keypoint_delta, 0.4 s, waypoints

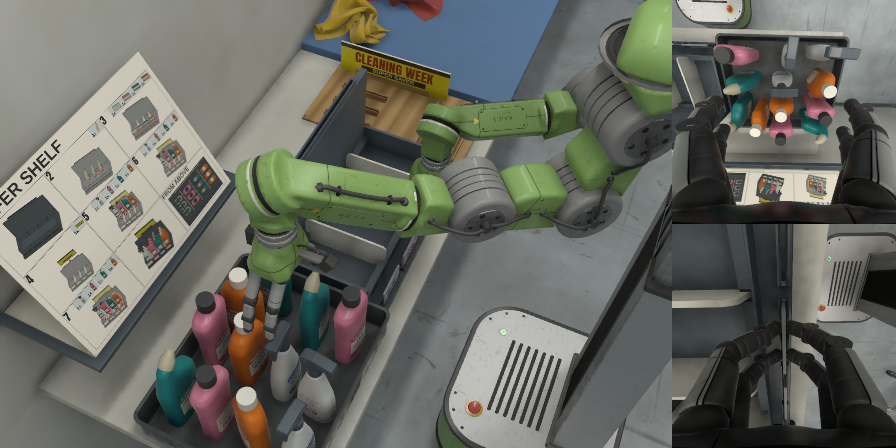R 203 1268 1017, 0 100 -1, 91 -1 -42, 2, tips 18 -9 147, 18 9 147, -18 9 147, -18 -9 147. L -80 965 613, 0 100 0, -43 0 -90, 126, tips 18 74 147, 18 -74 147, -18 -74 147, -18 74 147. Base. Camera 1311, 0 79 61, 100 0 0

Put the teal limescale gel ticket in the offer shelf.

R501482502483500508518500492t500488500i500512500m500512500r500488500 L500500500 B500500500
